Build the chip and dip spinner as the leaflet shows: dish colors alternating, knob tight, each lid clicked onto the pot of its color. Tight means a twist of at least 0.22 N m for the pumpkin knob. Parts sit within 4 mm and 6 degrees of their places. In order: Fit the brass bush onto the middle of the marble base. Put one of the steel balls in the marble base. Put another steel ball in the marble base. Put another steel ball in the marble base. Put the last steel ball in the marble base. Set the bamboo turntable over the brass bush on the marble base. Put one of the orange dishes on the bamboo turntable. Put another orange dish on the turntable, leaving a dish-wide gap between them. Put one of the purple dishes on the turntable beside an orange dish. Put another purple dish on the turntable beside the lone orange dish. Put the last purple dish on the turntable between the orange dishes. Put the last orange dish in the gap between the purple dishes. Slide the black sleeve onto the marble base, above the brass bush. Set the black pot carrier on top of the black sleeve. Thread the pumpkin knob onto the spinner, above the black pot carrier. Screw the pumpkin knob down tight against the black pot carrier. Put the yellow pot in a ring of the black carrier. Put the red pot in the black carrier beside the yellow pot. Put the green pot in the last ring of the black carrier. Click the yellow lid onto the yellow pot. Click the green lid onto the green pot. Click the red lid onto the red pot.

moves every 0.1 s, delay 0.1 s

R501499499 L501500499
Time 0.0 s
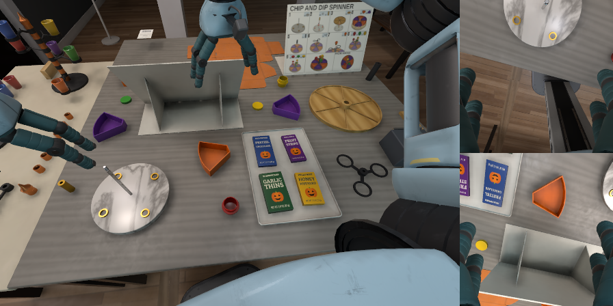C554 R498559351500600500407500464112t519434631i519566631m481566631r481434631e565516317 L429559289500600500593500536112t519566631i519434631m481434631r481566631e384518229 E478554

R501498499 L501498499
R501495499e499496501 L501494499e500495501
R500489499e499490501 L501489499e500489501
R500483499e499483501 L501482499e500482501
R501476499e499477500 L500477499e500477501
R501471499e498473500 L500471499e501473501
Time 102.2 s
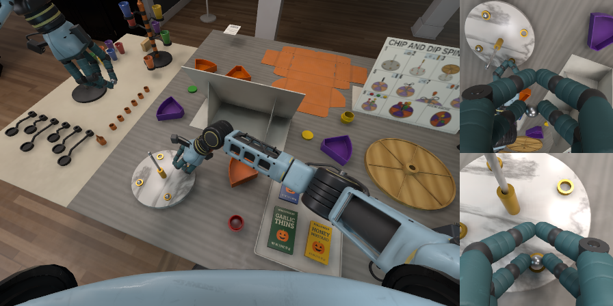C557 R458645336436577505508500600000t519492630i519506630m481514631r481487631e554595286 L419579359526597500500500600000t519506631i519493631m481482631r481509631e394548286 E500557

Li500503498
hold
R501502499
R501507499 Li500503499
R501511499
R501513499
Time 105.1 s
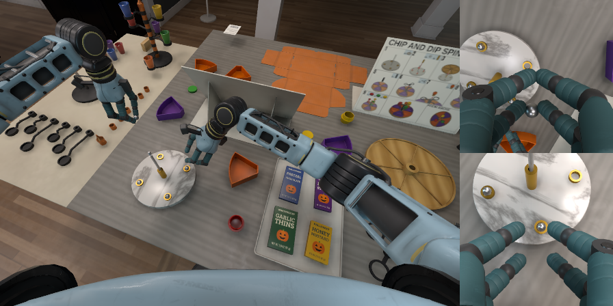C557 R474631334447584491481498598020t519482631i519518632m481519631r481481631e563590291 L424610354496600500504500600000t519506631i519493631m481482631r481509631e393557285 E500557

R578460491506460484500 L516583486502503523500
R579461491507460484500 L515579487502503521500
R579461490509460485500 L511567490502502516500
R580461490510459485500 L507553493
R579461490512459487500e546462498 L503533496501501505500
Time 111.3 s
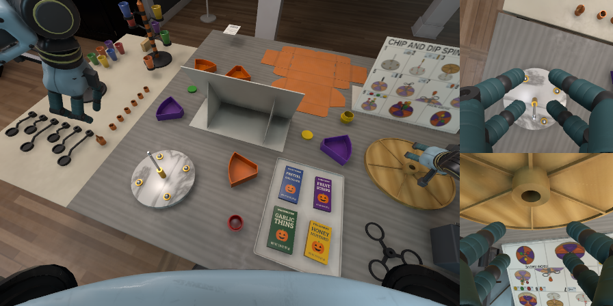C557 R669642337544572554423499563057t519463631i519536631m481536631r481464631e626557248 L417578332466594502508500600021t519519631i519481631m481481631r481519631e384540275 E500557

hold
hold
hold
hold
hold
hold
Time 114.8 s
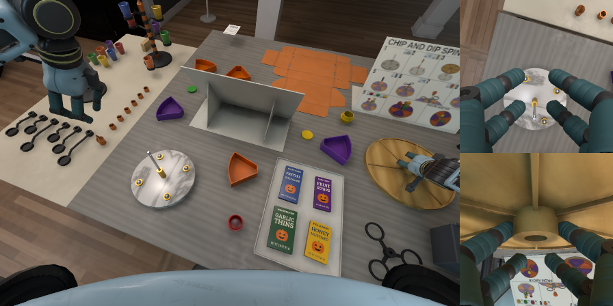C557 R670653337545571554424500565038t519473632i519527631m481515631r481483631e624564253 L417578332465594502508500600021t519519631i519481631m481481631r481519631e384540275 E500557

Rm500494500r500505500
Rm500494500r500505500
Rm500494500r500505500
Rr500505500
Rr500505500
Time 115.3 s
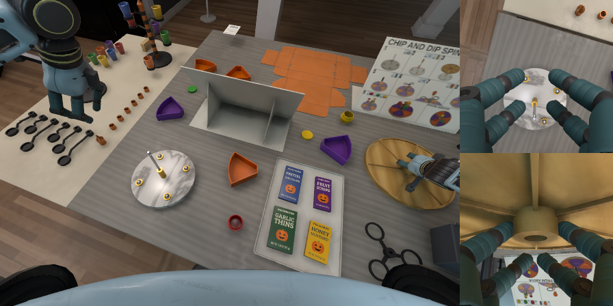C557 R670653337545571554424500565038t519473632i519527631m481507631r481489631e624564253 L417578332465594502508500600021t519519631i519481631m481481631r481519631e384540275 E500557

Rr500505500
Rt500515496i500480494m500481490r500518491
Rt500527489i500462482m500465474r500533476
Rt500535482i500452470m500457459r500541461
Rr500540462
Rt500534483i500453470m500458460r500540463
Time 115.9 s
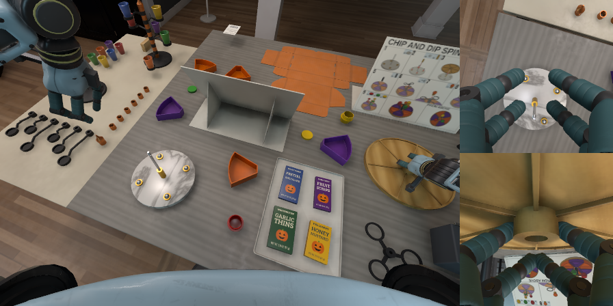C557 R670653337545571554424500564032t519476631i519524631m481504631r481495630e624564253 L417578332465594502508500600021t519519631i519481631m481481631r481519631e384540275 E500557

R499498499500501499500t500533483
hold
hold
hold
hold
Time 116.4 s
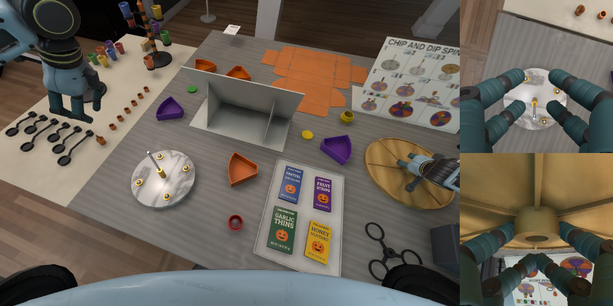C557 R670653337546571554424500565032t519477630i519525631m481504631r481495630e624564253 L417578332465594502508500600021t519519631i519481631m481481631r481519631e384540275 E500557

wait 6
R499497498
hold
hold
hold
R499485498
R499473498
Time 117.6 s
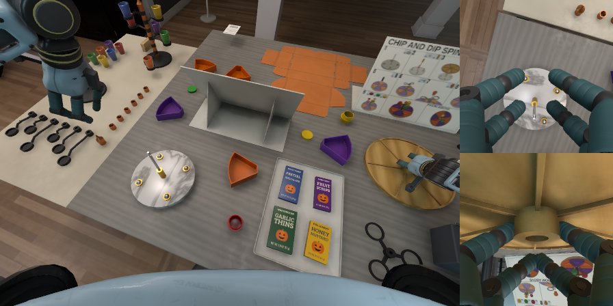C557 R670653337546571554424500565032t519477630i519525631m481504631r481495630e624564253 L417578332465594502508500600021t519519631i519481631m481481631r481519631e384540275 E500557

R497458499500499500500
R493451500501498500500
R482449504501493500500
R470453508500488500500
R460457512500483500500
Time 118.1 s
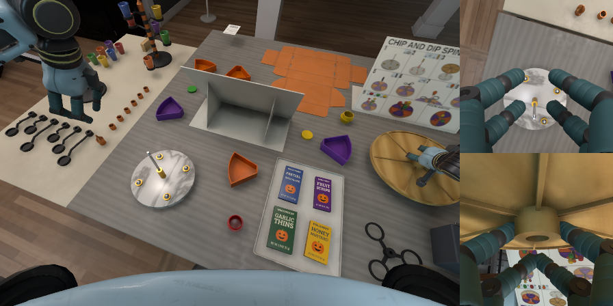C557 R668639337545570555423500563032t519477630i519525631m481504631r481495630e626556247 L417578332465594502508500600021t519519631i519481631m481481631r481519631e384540275 E500557

R455460514500481500500
R453461515500480500500
R453461515501480500500t500532485i500452469
R453461514501480501500
R453461514501480501500
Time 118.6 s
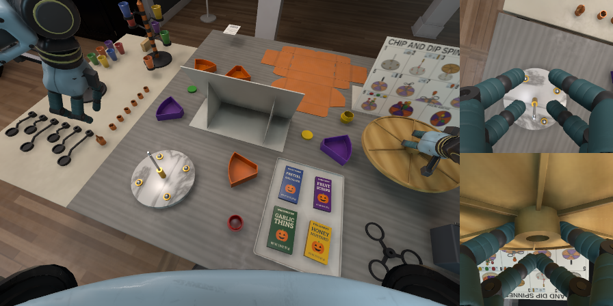C557 R652624343531571564410501544032t519477630i519525631m481504631r481495630e627549240 L417578332465594502508500600021t519519631i519481631m481481631r481519631e384540275 E500557

R452461515500479501500
R452461515500479500500
R452461515500479500500
R452461515501480500500
R452461515501480500500
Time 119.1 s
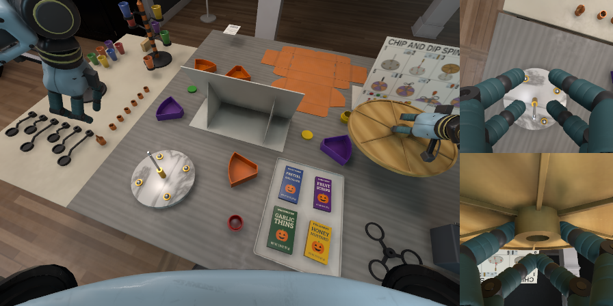C557 R634610349513571569402500518032t519477630i519525631m481504631r481495630e628547238 L417578332465594502508500600021t519519631i519481631m481481631r481519631e384540275 E500557

R452461515501480500500
R452461515500480500500
R453461515500480500500
R453461515500480501500
R453461515501480501500
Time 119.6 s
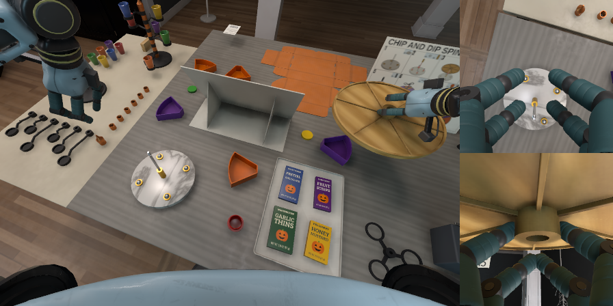C557 R615596356494571570400500491032t519477630i519525631m481504631r481495630e627547241 L417578332465594502508500600021t519519631i519481631m481481631r481519631e384540275 E500557

R453461515501480501500
R454461515501480500500e495505529
R457464514500481500500e494503531
R460467512500483500500e494501531
R465471510500485500500
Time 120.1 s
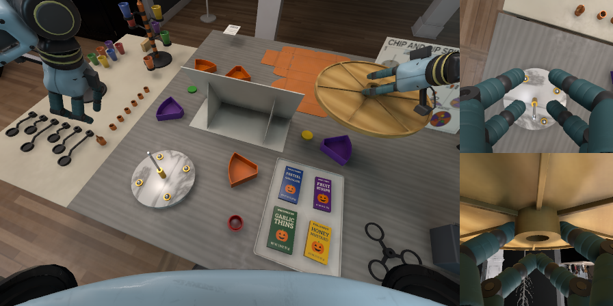C557 R597582362475571566406500465032t519477630i519525631m481504631r481495630e626550251 L417579332465594502508500600021t519519631i519481631m481481631r481519631e384540275 E500557

R471475508501488500500
R480482505501492500500
Ri501452468
hold
hold
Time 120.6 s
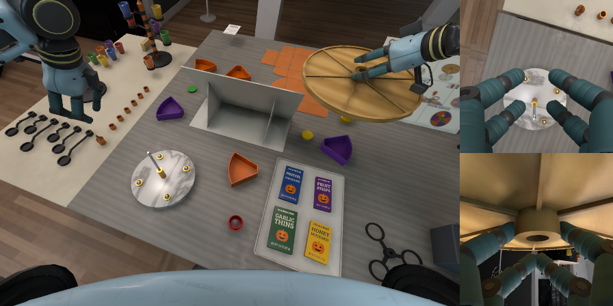C557 R587573366465570562413500451032t519477630i519525631m481504631r481495630e624550259 L417578331465594502508500600021t519519631i519481631m481481631r481519631e384540275 E500557

hold
hold
hold
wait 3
B499499503
B496498511
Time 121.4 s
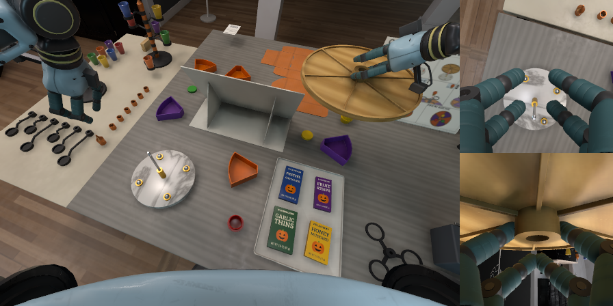C557 R586573366465570562413500451032t519477630i519525631m481504631r481495630e624550259 L417578331465594502508500600021t519519631i519481631m481481631r481519631e384540275 E500557

B491495524
R499498497 B485492537
B481490548
B477488558
B474485567
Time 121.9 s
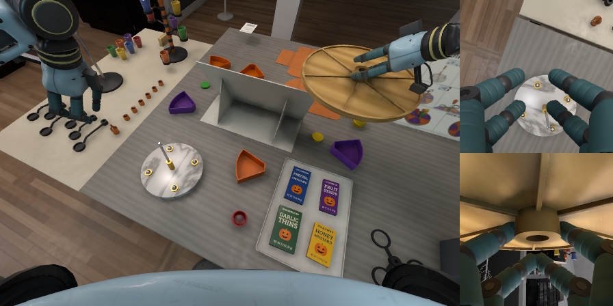C557 R586573366465570562413500451032t519477630i519525631m481504631r481495630e624550258 L417578331465594502508501600021t519519631i519481631m481481631r481519631e384540274 E500557

Rt499531486i501452467 B471483574
B470482579
B469482581
B469481582
B470482579
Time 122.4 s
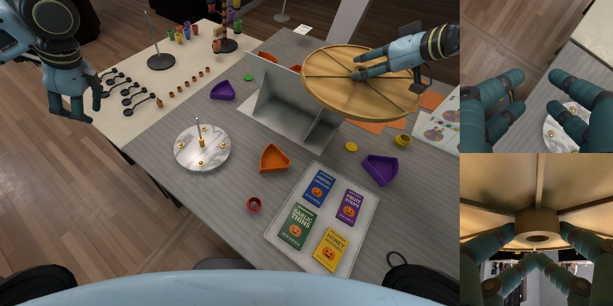C557 R586573366465570562413500450032t518477630i519525631m481504631r481495630e624550259 L417578331466594502508500600021t519519631i519481631m481481631r481519631e384540274 E500557

B471483575
B473485568
B477487560
B481489550
B485492539
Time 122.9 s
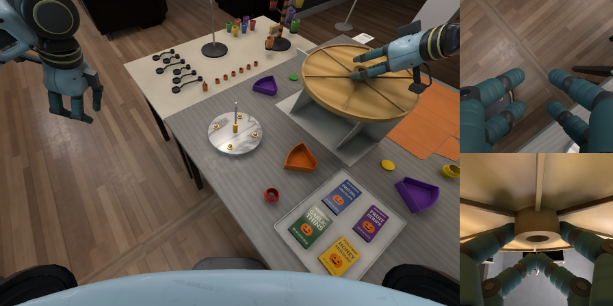C557 R586573366465570562413500451032t518477630i519525631m481504631r481495630e624550260 L417578332466594503508500600021t519519631i519481631m481481631r481519631e384540275 E500557

B489494527
B495497514
hold
hold
hold
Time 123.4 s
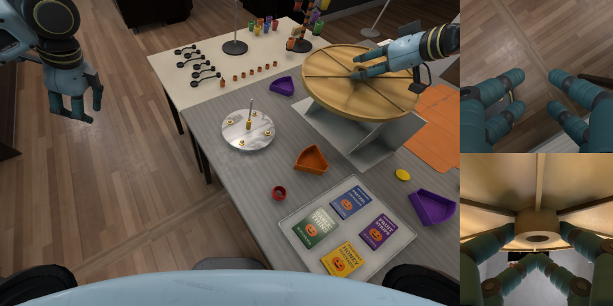C557 R586573366465570562413500451032t518477630i519525631m481504631r481495630e624550260 L417578332466594503508500600021t519519631i519481631m481481631r481519631e384540275 E500557

hold
hold
R487502501500497500500
R474508506500495500500
R459514511499492500500
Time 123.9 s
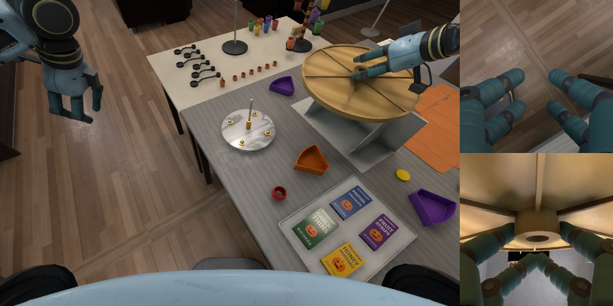C557 R586573366465570562413500450032t518477630i519525631m481504631r481495630e624550259 L417578331465594502508500600021t519519631i519481631m481481631r481519631e384540275 E500557

R451517513499490500500
R446518514499489500500
R444519514500489500500t501531486i500451466
R443519514500489500500
R443519514500489500500e475510535
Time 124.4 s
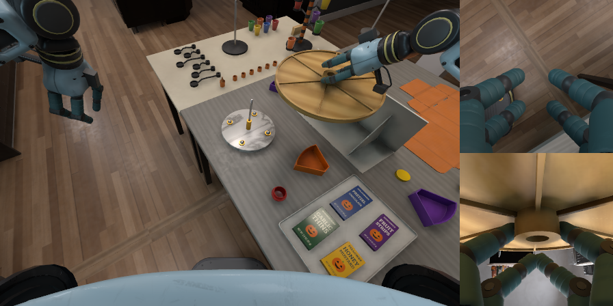C557 R568581372457571556420499439032t518477630i519525631m481504631r481495630e619554270 L417578331465594502508500600021t519519631i519481631m481481631r481519631e384540274 E500557

R443519515500489500500e472509535
R443519515500488500500e469509535
R443519515500488500500e466510534
R443519514500489500500e463510533
R443519515500489500500e459510532
